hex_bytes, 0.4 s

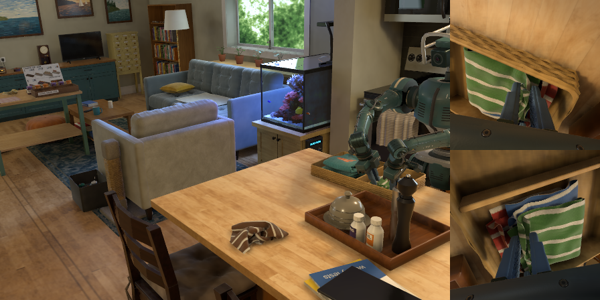R 608 791 1762, 41 91 6, 70 -35 62, 15. L 664 791 1697, 14 92 37, -72 35 -61, 15. Base. Camera 843, -2 33 94, 100 5 0

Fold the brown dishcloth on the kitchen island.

7DC7E97778BB8097D2DDB7DB8167737427FD828DDE800800800
